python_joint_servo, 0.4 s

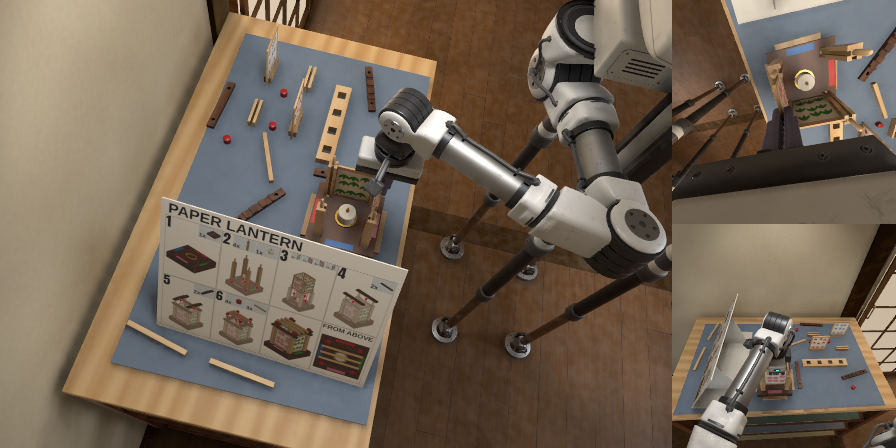R joints -106 97 82 130 -101 -92 66, 515 234 996, 0 0 -100, 100 -1 0, 4. Torso joints 674. Base. Camera 575 753 1852, 1 -44 -90, -97 -21 10
arm.servo_j([-1.853, 1.690, 1.428, 2.268, -1.759, -1.603, 1.151])
arm.gripper.move(0.004)
torso.move(0.674)
base.move(0.000, 0.000, 0.000)

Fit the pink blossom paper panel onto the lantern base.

arm.servo_j([-1.851, 1.687, 1.436, 2.266, -1.751, -1.599, 1.143])
arm.gripper.move(0.000)
